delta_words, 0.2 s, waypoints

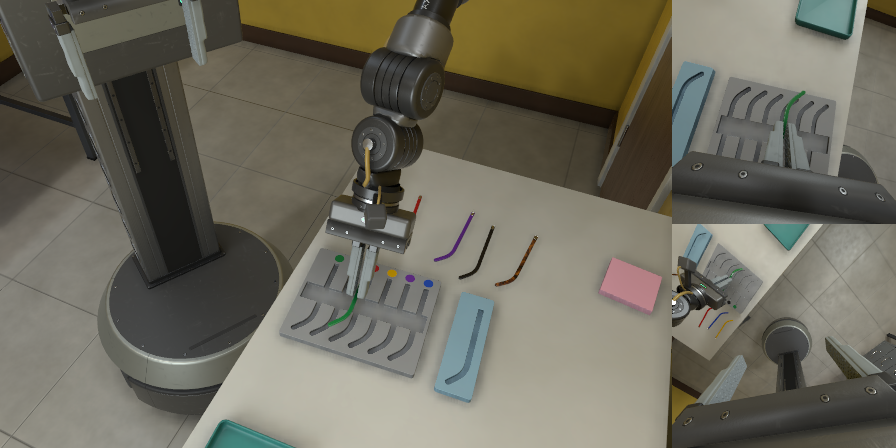R -200 328 531, 0 100 0, -84 0 -54, 110. L 33 652 487, -17 87 -47, -94 0 35, 5. Camera 1514, 0 73 68, 100 0 0

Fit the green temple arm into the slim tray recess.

R right 0 L right 55 up 4 near 21 tipaway 0 close 1
